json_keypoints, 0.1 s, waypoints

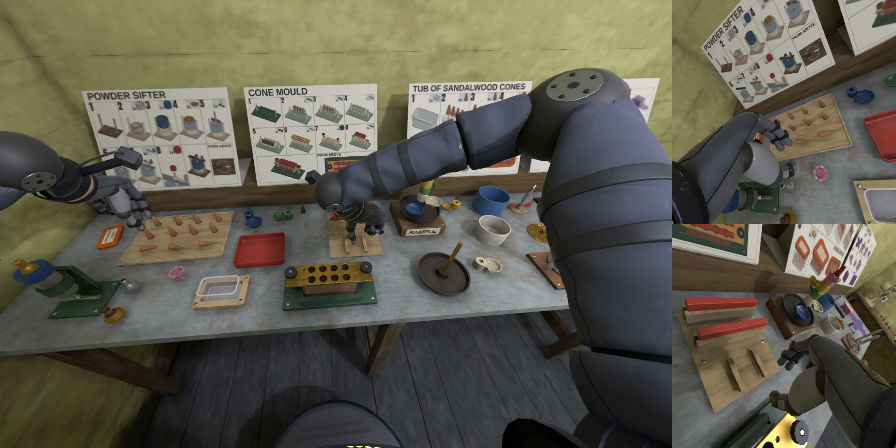R 527 -116 102, -1 0 -100, 53 -85 -1, 40, tips 15 20 124, 24 74 125, 6 75 125, -10 40 66, -22 39 59. L 522 377 209, 0 0 -100, -95 -32 0, 22, tips 15 -29 124, 24 -65 126, 6 -66 125, -10 -40 66, -21 -39 59. Base. Camera 132 -8 544, 71 -7 -70, -10 -100 0
{"right": {"points": [528.3, -116.7, 221.8, 511.0, -91.2, 102.1, 542.9, -141.7, 101.6], "thumb": [14.7, 19.6, 124.1], "index": [24.1, 74.0, 125.1], "middle": [6.4, 74.6, 125.2], "ring": [-9.6, 39.8, 66.0], "little": [-21.7, 39.4, 59.3]}, "left": {"points": [520.9, 376.8, 329.0, 501.7, 370.0, 208.9, 541.4, 383.6, 209.1], "thumb": [14.7, -28.6, 124.1], "index": [23.9, -65.3, 125.6], "middle": [6.2, -65.9, 125.4], "ring": [-9.9, -40.0, 66.0], "little": [-21.0, -38.9, 59.5]}, "base": [0.0, 0.0, 0.000]}

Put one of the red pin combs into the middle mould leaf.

{"right": {"points": [577.1, -118.9, 220.2, 551.4, -101.9, 100.5, 600.5, -135.4, 99.9], "thumb": [14.9, 19.5, 124.0], "index": [24.1, 74.1, 125.0], "ring": [-9.6, 40.5, 65.2], "little": [-21.3, 39.5, 58.4]}, "left": {"points": [520.8, 377.1, 329.2, 501.0, 370.3, 209.1, 541.7, 384.1, 209.3], "thumb": [14.8, -29.0, 123.9], "index": [24.1, -65.8, 125.7], "middle": [6.1, -65.8, 125.3], "ring": [-9.9, -40.9, 65.8], "little": [-20.7, -38.8, 59.5]}, "base": [0.1, 0.0, 0.000]}
